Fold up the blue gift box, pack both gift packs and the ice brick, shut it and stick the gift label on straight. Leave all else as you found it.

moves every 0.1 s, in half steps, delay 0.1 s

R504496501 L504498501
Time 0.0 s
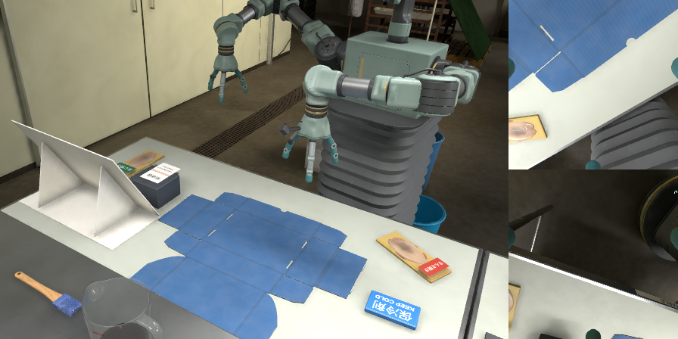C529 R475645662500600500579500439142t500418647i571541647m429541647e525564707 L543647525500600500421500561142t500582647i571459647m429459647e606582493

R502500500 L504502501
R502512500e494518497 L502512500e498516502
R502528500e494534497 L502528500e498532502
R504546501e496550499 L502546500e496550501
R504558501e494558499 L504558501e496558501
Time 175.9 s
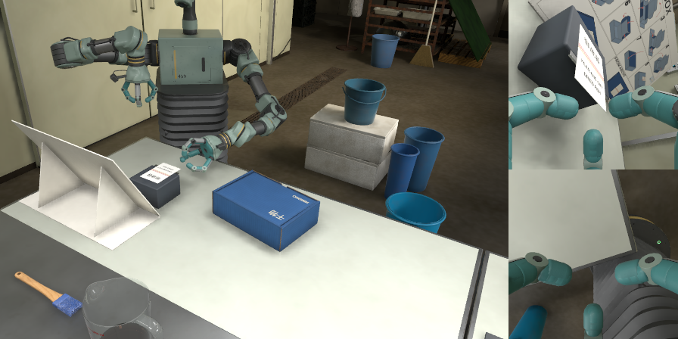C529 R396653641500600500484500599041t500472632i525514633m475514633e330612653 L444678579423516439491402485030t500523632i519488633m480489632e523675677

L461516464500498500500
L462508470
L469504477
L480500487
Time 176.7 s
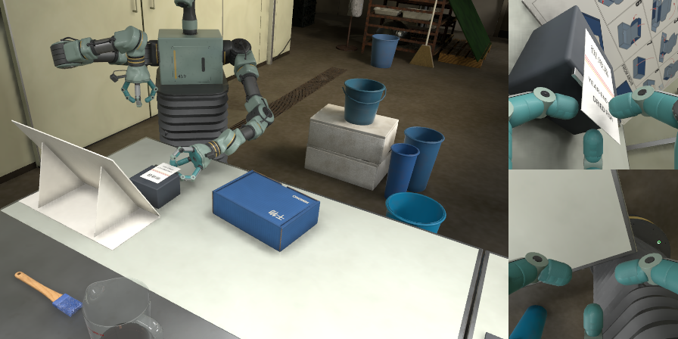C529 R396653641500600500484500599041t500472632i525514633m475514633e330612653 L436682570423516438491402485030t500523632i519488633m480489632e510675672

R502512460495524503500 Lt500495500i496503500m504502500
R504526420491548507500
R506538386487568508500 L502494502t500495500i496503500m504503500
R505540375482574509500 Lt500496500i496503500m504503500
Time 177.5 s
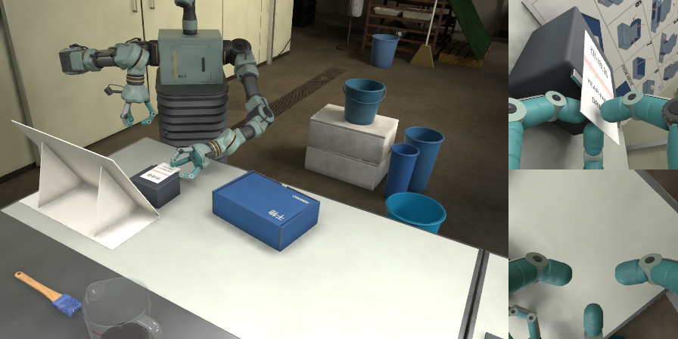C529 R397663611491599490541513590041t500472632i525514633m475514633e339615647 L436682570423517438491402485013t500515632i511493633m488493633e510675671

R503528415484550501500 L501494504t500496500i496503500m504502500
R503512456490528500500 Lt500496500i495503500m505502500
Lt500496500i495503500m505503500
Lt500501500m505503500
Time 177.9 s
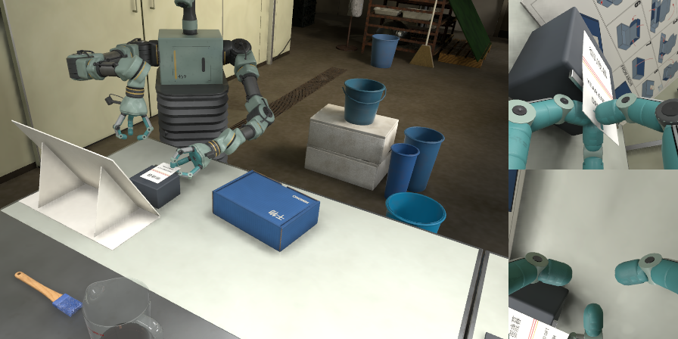C529 R397667597486598485564520574041t500472632i525514633m475514633e346619644 L436682570423516438491402485002t500510633i506496633m492495633e511675671

Lt500498498i497502497m503502497
L500494502t500495496i494503493m506503493
L500480502505500497500t500493495i491504491m509505491
L501462504511500494500
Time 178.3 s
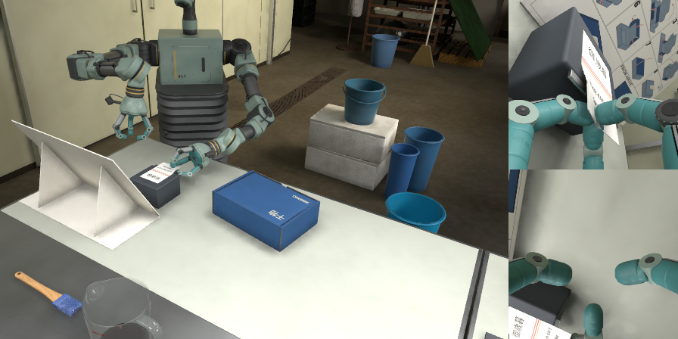C529 R397667596486598485564521574041t500472632i525514633m475514633e346619644 L436681570423517438491402485000t500510632i506497633m493496633e510674671

L501446504516500490500
L503444507520500489500m509505493
L503444507520500489500
L503444505518500489500
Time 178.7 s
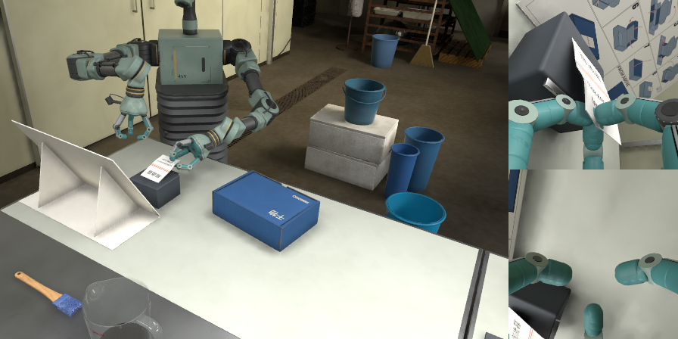C529 R397667597486598485564521574041t500472632i525514633m475514633e346619644 L436674571424526440486404476000t500510632i506497633m493496633e515666668

L503444505516500490500
L503444507513500492500
L505444507511500492500
L504444515509502493500
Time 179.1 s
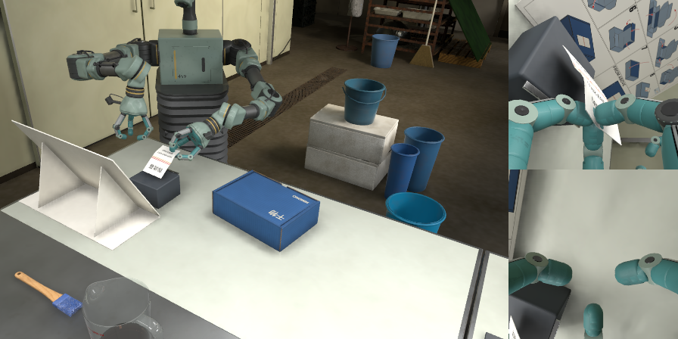C529 R397667597486598485564521574041t500472632i525514633m475514633e346619644 L436666571426536443481408467000t500510632i506497633m493496633e517654664

L503442547507510495500
L499438587505520497500
L498434615502526498500
L497438621500528500500
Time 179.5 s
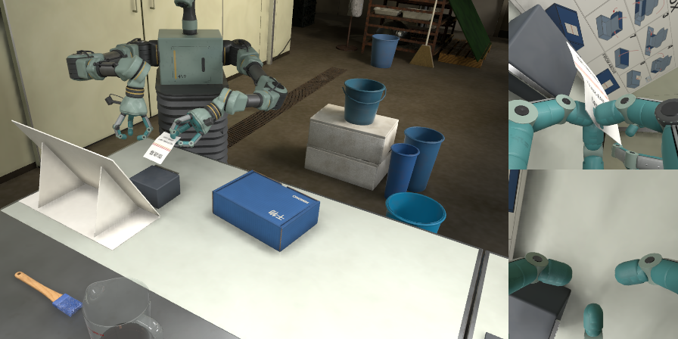C529 R397667596486598485564520574041t500472632i525514633m475514633e346619644 L436656579424540449476409465000t500510632i506497633m493496633e522647664

L498456589500520502500
L498476550
hold
L499496506500502500500t500494497i490505492
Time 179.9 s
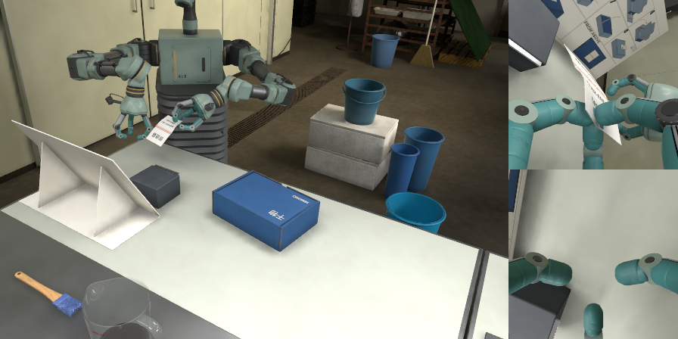C529 R397667597486598484564521574041t500472632i525514633m475514633e346619644 L436650593419540457473409468000t500510632i506497633m493496633e530644668

hold
hold
B502502500
B507507500
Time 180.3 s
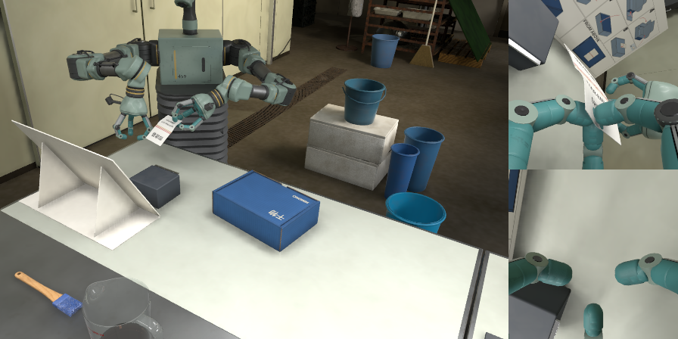C529 R397667597486598485564521574041t500472632i525514633m475514633e346619644 L436650593419540458472409468000t500510632i506497633m493496633e531644668

B514513500
R506500499 B521521500
B528528500
B534534500
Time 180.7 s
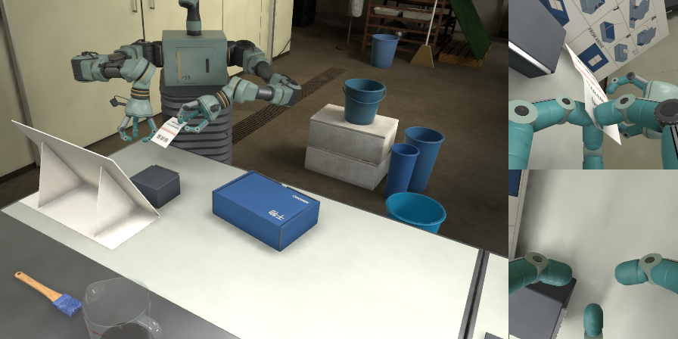C529 R404667591487598484564520574041t500472632i525514633m475514633e353619639 L443650588419540458472409468000t500510632i506497633m493496633e536644664

B539539500
B543543500
B546545500
B547547500
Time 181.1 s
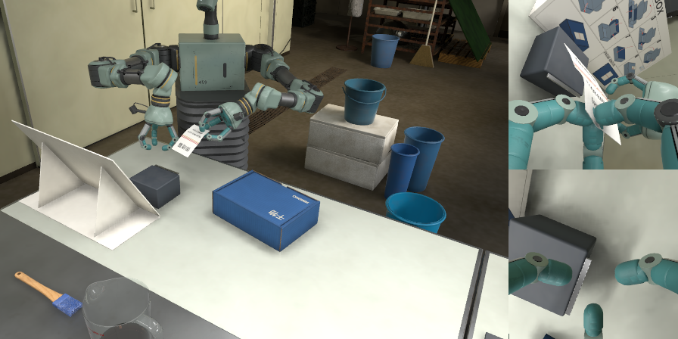C529 R425667577486598485564521574041t500472632i525514633m475514633e371619626 L463650573419540458472409468000t500510632i506497633m493496633e555644650

B548549500
B549549500
B548547500
B545544500
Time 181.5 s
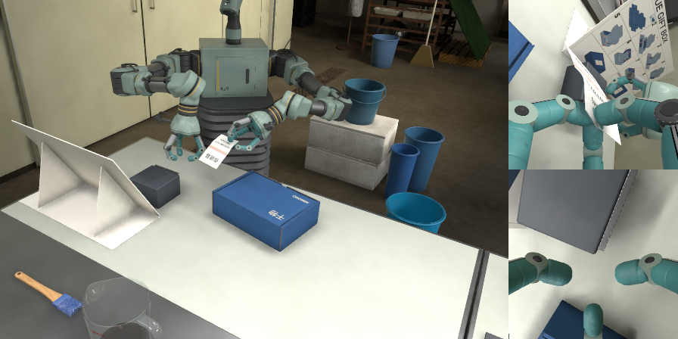C529 R449667560486598485564521574041t500472632i525514633m475514633e395619609 L487650556419540458473409468000t500510632i506497633m493496633e579644633

Lt500495497i489505491 B541541500
B536536500
B530530500
B524524500
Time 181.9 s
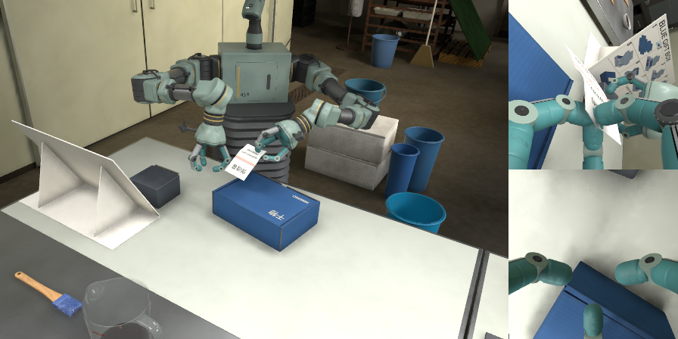C529 R469667545486598485564521574041t500472632i525514633m475514633e415619594 L507650542418540458473409468000t500510632i506497633m493496633e600644618

B518518500
B511511500
hold
hold
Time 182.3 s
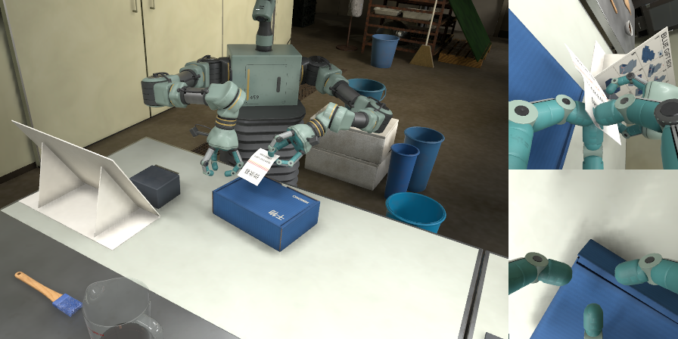C529 R476667540486598485564521574041t500472632i525514633m475514633e424619587 L515650536418539458473409468000t500510632i506497633m493496633e609644612

hold
hold
hold
hold
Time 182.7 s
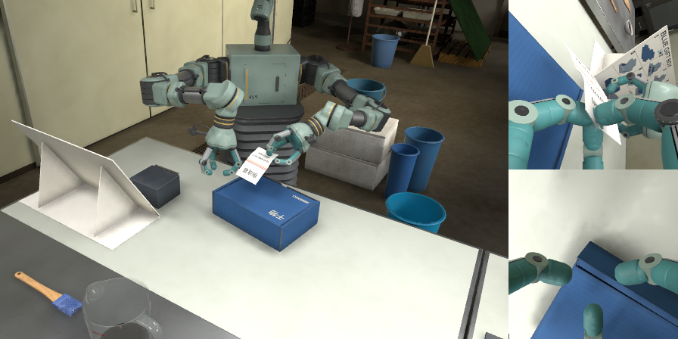C529 R475667541487598484564521574041t500472632i525514633m475514633e424619587 L514649537419540458472409468000t500510632i506497633m493496633e609644612

hold
hold
hold
hold
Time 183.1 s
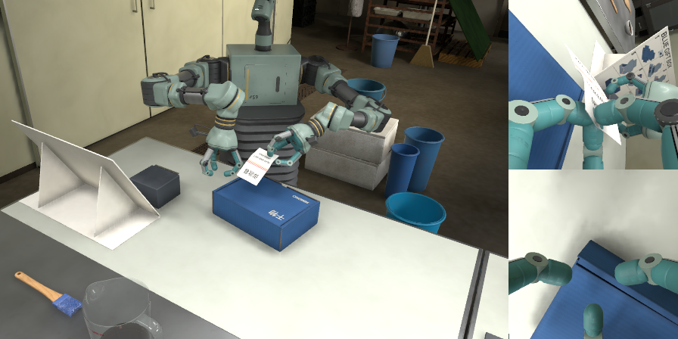C529 R476667540486598485564521574041t500472632i525514633m475514633e425619587 L514650537418540458472409468000t500510632i506497633m493496633e609644612

hold
L498538500
L496570499500498500500
L496570501t500495498i489505490
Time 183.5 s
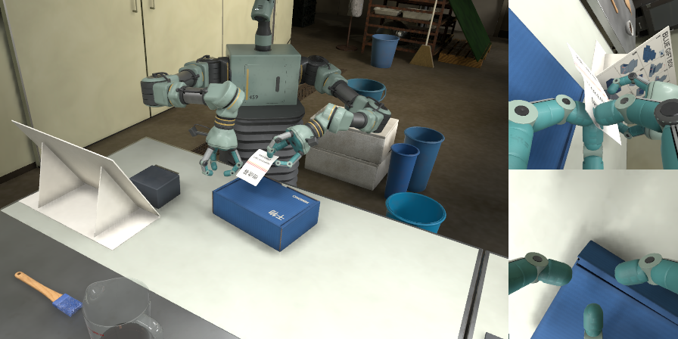C529 R475667540486598485564521574041t500472632i525514633m475514633e425619587 L514653537419540458472409468000t500510632i506497633m493496633e609645612

L500538502
hold
hold
hold
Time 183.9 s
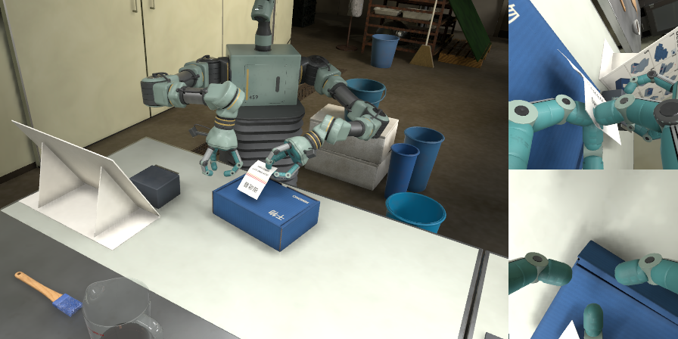C529 R476667540486598485564521574041t500472632i525514633m475514633e425619587 L514660536419540457473409468000t500509633i506497633m493496633e608650613

L504512501497502495500
R506498499 L509526497493504493500
R534502475 L512538502493504493500
R567506450 L511540508
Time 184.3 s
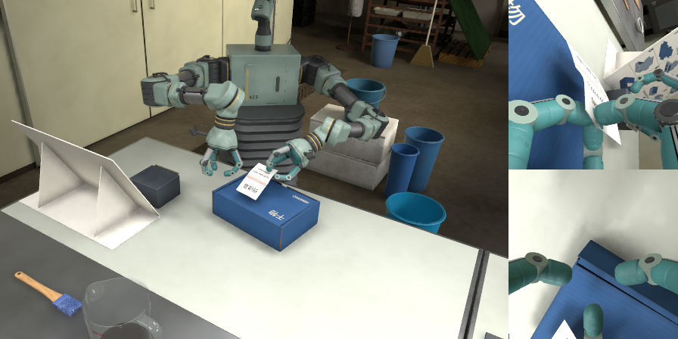C529 R476667540486598485564521574041t500472632i525514633m475514633e425619587 L515663536419541457470409470000t500509633i506497633m493496633e608651613

R592510431500498500500 L512542512498502498500
R599514426 L512540512
R596532432498498500500 L508526511
R586550443498498500500 L503512509
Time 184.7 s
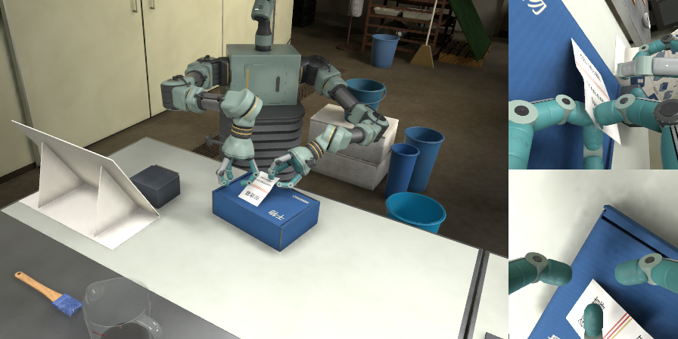C529 R490670528487598485564520574041t500472632i525514633m475514633e441619583 L517670537419542458468410471000t500509633i506497633m493496633e609655615

R558550465
R529534482
R507520497
R500512502
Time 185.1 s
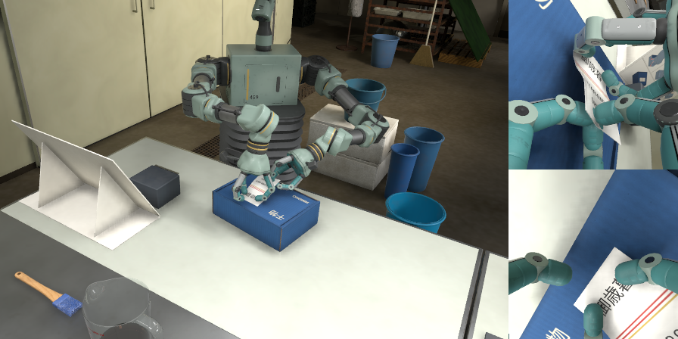C529 R500677522487598485563520575041t500472632i525514633m475514633e457624581 L517671538419541458468409472000t500509633i506497633m493496633e610656616

R497508504
hold
hold
R499502504 Lt500498499i494503495m505503497
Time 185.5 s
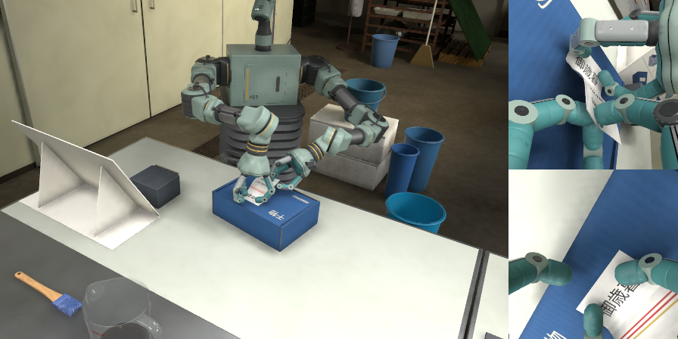C529 R500678522487598484563520575041t500472632i525514632m476514632e457625581 L517671538419542458468410471000t500509633i506497633m493496633e610656616

R499504506 Lt500500499i499500500m501500500
Rm499500501 Lt500502500i501499500m499499500
Ri500501501 L503496507t500503500i503499500m497499500
R499502504m499501501 L520496527502500500500t500504500i504498500m496498500
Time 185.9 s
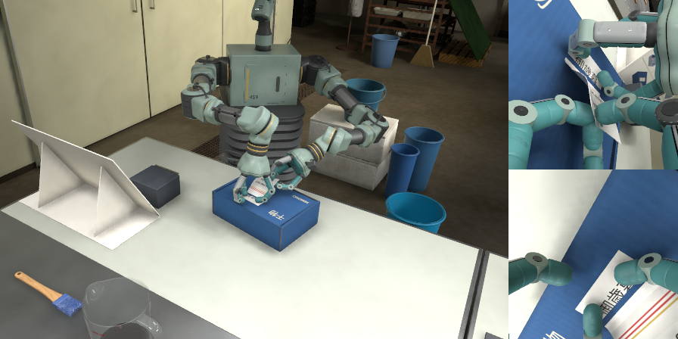C529 R500678522487598484563521575040t500472632i525514632m475514632e457625581 L517671538419541458468410471003t500511633i506496633m492495633e610656616

L539498551504502499500t500505500i507496500m495497500
L552500569513504496500t500502500i505497500
Rm499502501 L557504578519506493500
L554512579526508492500
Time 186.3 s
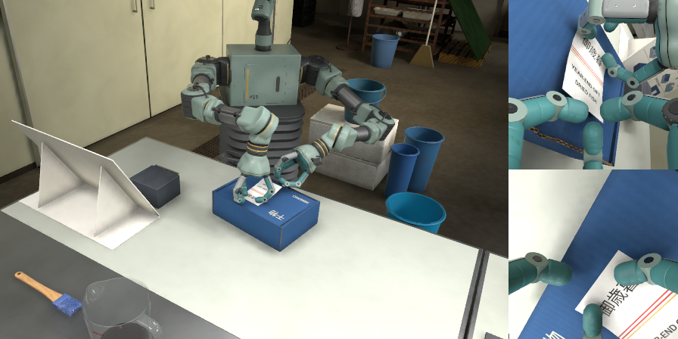C529 R500678522487598484563520575040t500472632i525514632m475514632e457625581 L523671546419544460467411468014t500515633i513493633m487492633e616655620

Ri501502501m498502501 L551522575528508490500
Ri501502502 L536544556530508491500
R501502506 L517564531528508490500
R511502518i501503502 L495576503525508494500
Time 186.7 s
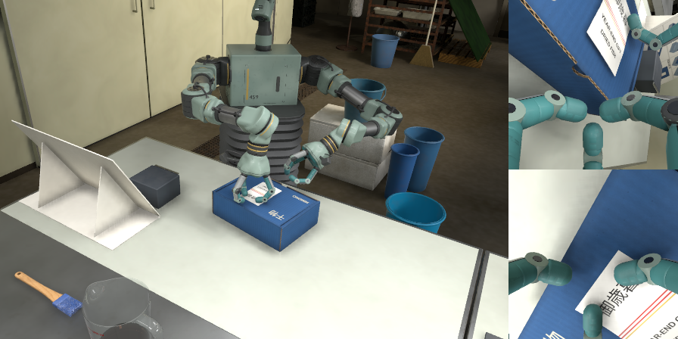C529 R500678522487598484563521575041t500472632i525514632m475514632e457625581 L531677557421554471461419456014t500515633i513493633m487492633e625653626

R523504532i502503502m499502502 L484572485519506495500
R532504543 L482550485513504496500
R537504548 L489524492
R539504551
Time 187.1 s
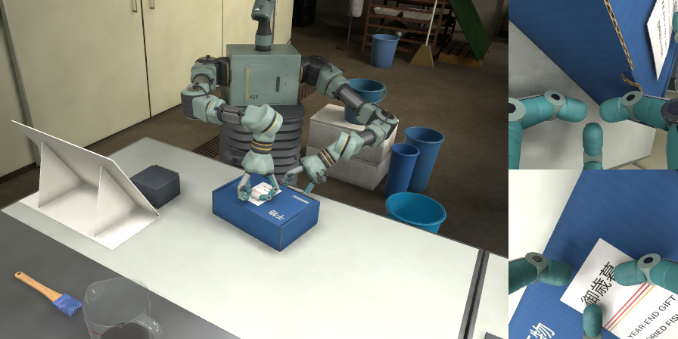C529 R504678526487598484563521575040t500472632i524514632m475514632e457625581 L529688556421559480457425449014t500515633i513493633m487492633e620656623

R539504551i503504502
R539506551e518500499
R539504551m499503501
R539504551
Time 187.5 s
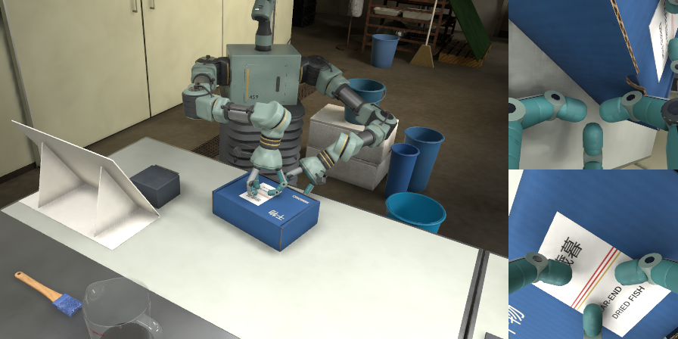C529 R510679534487598484563521575041t500472632i525514633m475514633e458625581 L529689555422559481457426449014t500515633i513493633m487492633e619656622

R535504548
R525504534
Rm498502501
hold
